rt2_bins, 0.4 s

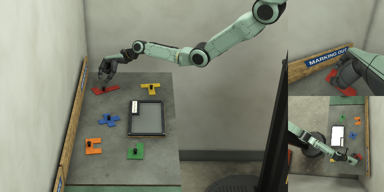R 817 -272 85, 43 44 -79, 71 -71 -1, 17, tips 20 30 149, 20 80 150, 8 52 90, -14 48 80. Camera 586 1726 1344, 1 -82 -57, -100 -1 0

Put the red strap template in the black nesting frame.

0 129 128 110 128 127 128 222 128 130 128 128 131 128 128 129 129 128 128 128
